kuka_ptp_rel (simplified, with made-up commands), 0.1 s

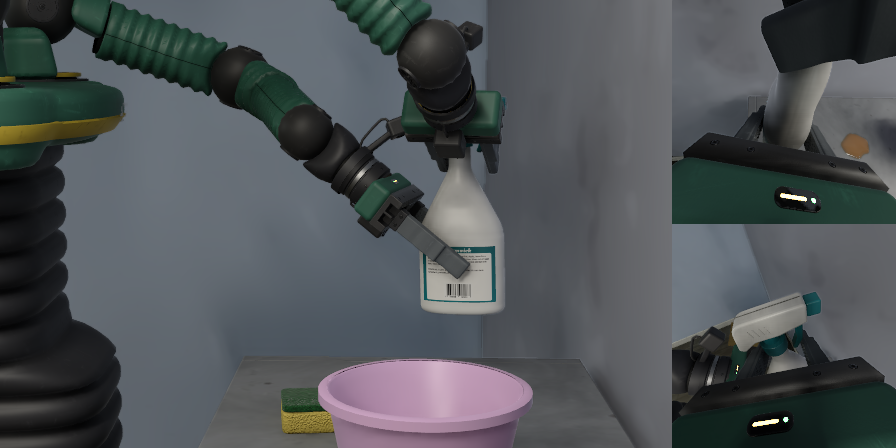R joints 21 61 12 75 61 59 54, 657 -106 269, 28 82 -50, 94 -33 -1, 50. L joints 16 108 79 90 19 -58 78, 649 -118 144, 75 -28 -61, -35 -94 0, 57. Torso joints 873. Camera 441 -1477 394, 4 99 -15, 100 -4 0

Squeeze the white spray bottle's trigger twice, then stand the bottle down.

R: GRIP(40.5)
L: GRIP(43.6)
